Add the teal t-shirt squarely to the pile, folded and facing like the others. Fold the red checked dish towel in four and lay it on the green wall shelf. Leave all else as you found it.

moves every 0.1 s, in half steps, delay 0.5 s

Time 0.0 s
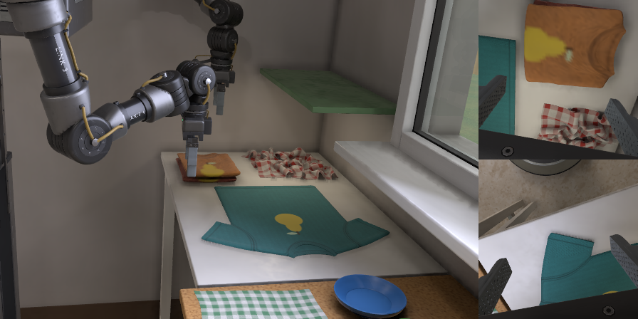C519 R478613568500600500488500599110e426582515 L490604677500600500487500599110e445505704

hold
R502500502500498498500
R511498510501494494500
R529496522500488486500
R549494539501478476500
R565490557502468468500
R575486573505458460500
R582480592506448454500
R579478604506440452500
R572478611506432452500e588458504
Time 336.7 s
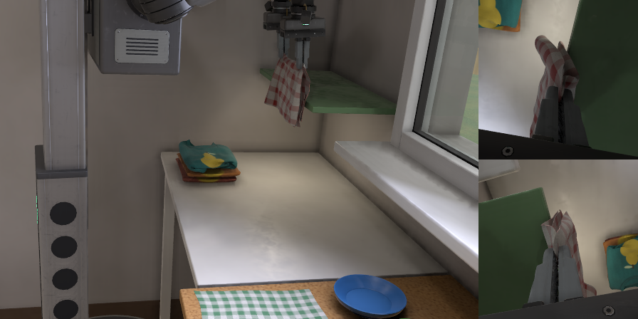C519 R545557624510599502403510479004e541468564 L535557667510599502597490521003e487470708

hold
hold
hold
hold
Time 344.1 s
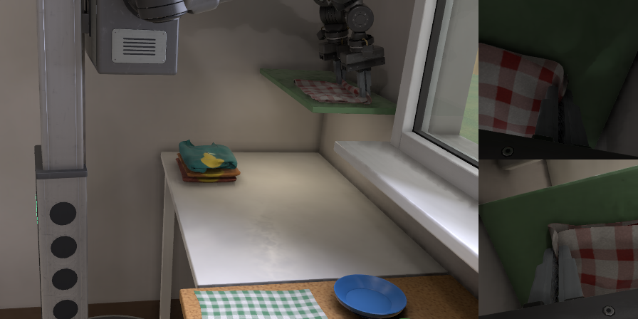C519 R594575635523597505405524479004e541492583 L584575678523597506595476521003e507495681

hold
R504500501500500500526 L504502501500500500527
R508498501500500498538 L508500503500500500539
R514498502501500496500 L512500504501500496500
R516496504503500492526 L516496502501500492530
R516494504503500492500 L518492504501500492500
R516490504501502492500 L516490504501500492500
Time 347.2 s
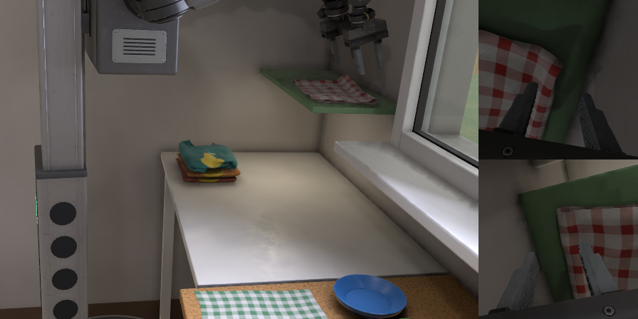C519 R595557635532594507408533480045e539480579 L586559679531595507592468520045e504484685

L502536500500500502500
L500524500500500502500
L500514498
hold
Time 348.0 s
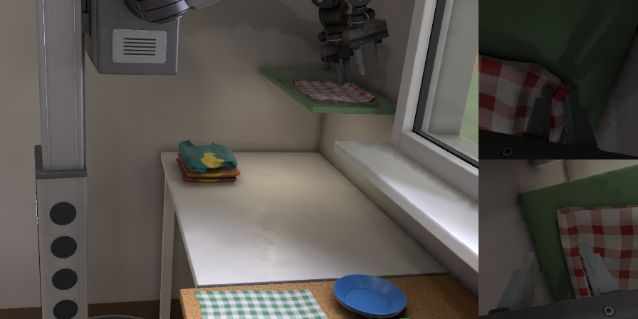C519 R595557635532594507408533480045e539480579 L587576680529596506593471521014e507496683

R460486482499500506500 L494458499
R454486482499500506500 L491442495500500498540
R450484479499500506500 L483438492500500498540e482444516
R448486481499500508500 L475440489500500500540
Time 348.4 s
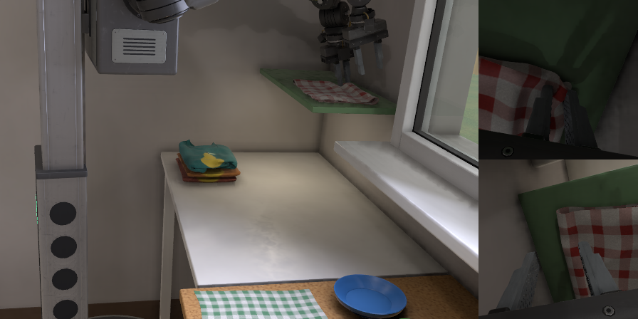C519 R595557635532595507408533480045e539480579 L588576680528596506593471521014e507496683

R448486479497500508500 L465446487500500502540
R446490479497500508500 L460452482500500502540
R444490478499500508500 L450460479499500504527
R442492478499500508500e500478470 L439466476499500506500
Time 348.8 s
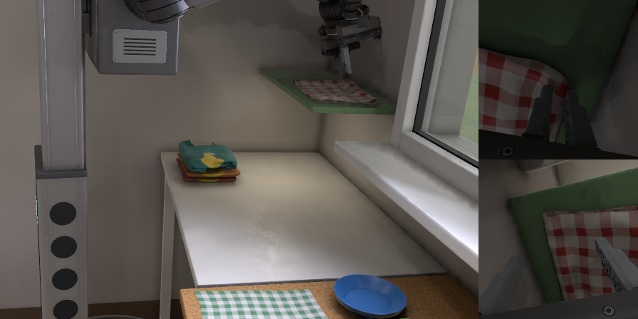C519 R588555632529595506407530480080e540476574 L587569680529596506593470521014e506491684

R441492476499500508500e493470475 L429472474497500508500
R441494474497500508500e493474477 L421474471497502510500
R441494476497500508500e497482475 L417482473498500512500
R441496476499500508500e501488476 L415486470498500512500
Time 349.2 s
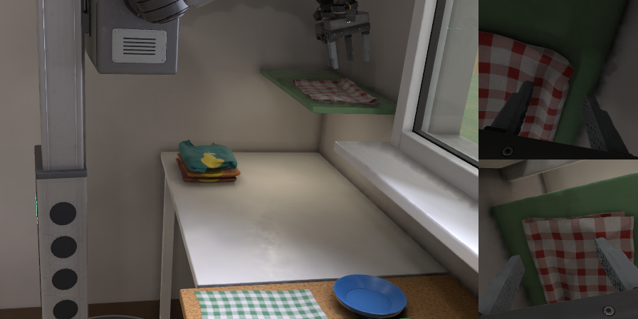C519 R578552628525597505405525479080e541472568 L581558677529596506593470521060e501480689

R443496476499500506500 L419492471497500510500
R443496476499500506500 L419494471497500510500
R444496478497500506500e494480483 L423494473497500510500e474470513
R446496479497500508500e488472486 L423496475499500510500e475464507
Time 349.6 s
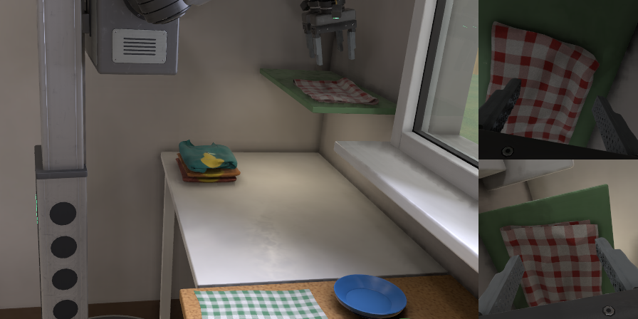C519 R566551624520598504404521479080e541467562 L567552672525597505595475521080e495473695

R448498479e488476486 L425496476499500510500e479472507
R451498477499500506500e494486483 L427498476499500510500e482486512
R456498480499500506500 L436498477497500508500e484490512
R462500483499500506500 L444500480497500506500
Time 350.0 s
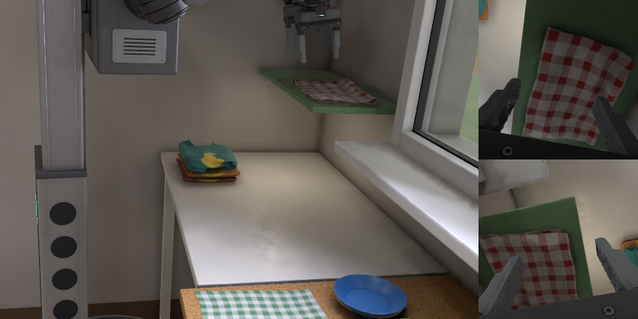C519 R553550618516599504404516479080e540463557 L549550666518598504596482521080e489467701

R475502491 L465502489499500506500
R488500496
L498500500500500502500
hold
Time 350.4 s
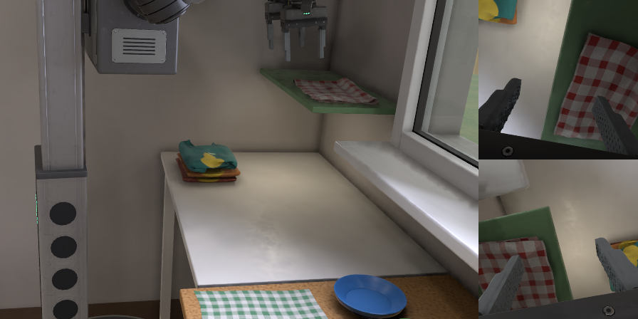C519 R543549614512599503403513479080e539459554 L534549661513599503597487521080e485463703

hold
hold
hold
R498498500
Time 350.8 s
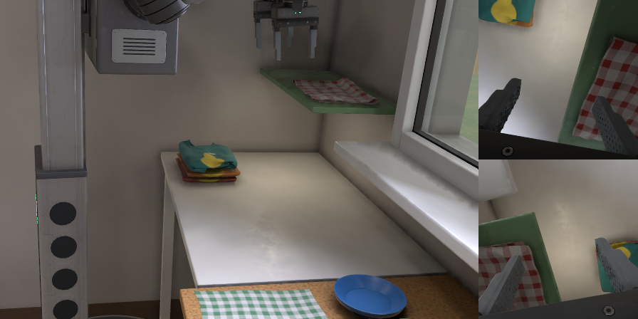C519 R539550612511599502403511479080e539459553 L528549659510599503597490521080e484462704

hold
hold
hold
hold
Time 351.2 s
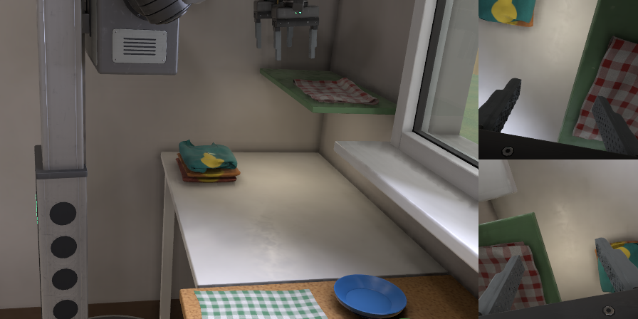C519 R539550612510599502403511479080e539459553 L528549659510599502597490521080e484462704

hold
hold
hold
hold
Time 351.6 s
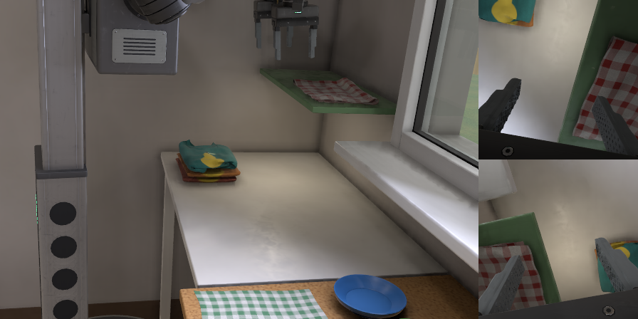C519 R539549612510599502403511479080e539459553 L528549659510599502597490521080e484462704

hold
hold
hold
hold
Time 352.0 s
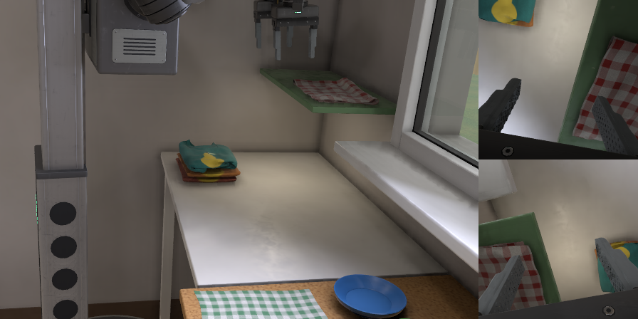C519 R539549612510599502403511479080e539459553 L528549659510599502597490521080e484462704

done
